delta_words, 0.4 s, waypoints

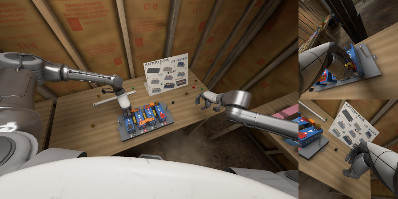R 339 568 346, 0 100 0, -36 0 93, 28, tips 15 29 134, 26 73 135, 7 73 135, -11 43 71. L -168 636 334, -1 100 0, -53 0 85, 28, tips 15 -29 134, 26 -73 135, 7 -73 135, -11 -44 70. Base. Head 5 55. Camera 761, 0 82 57, 100 0 0

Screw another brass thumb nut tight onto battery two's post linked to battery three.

R right 0 tipaway 0t499500500i500500500r500500500 L left 1 down 1 ccw 18 close 9t501495500i500504500m500505500r500501502 B500500500 E501500
